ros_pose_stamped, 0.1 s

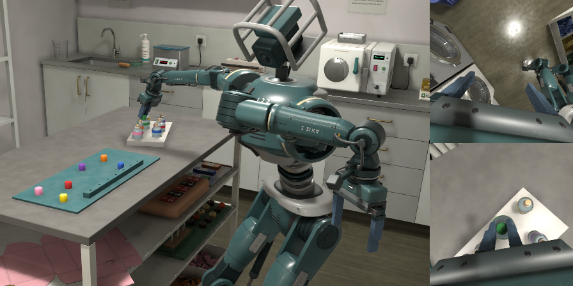R 238 -843 86, 24 -38 -89, -85 -53 0, 23. L 164 571 202, 0 0 -100, 0 -100 0, 110. Base. Camera 817 1320 706, -38 -87 -32, -92 39 4
right_pose: {position: {x: 0.2376, y: -0.8432, z: 0.0855}, orientation: {x: 0.852, y: -0.470, z: 0.202, w: 0.110}}
right_gripper: {position: 0.0226}
left_pose: {position: {x: 0.1636, y: 0.5711, z: 0.2024}, orientation: {x: 1.000, y: 0.000, z: 0.000, w: 0.000}}
left_gripper: {position: 0.1100}
base: {forward: 0.0000, left: 0.0000, turn_left: 0.000}

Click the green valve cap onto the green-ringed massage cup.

right_pose: {position: {x: 0.2374, y: -0.8421, z: 0.0911}, orientation: {x: 0.853, y: -0.470, z: 0.198, w: 0.109}}
right_gripper: {position: 0.0000}
left_pose: {position: {x: 0.1637, y: 0.5711, z: 0.2032}, orientation: {x: 1.000, y: 0.000, z: 0.000, w: 0.000}}
base: {forward: -0.0002, left: -0.0001, turn_left: 0.000}
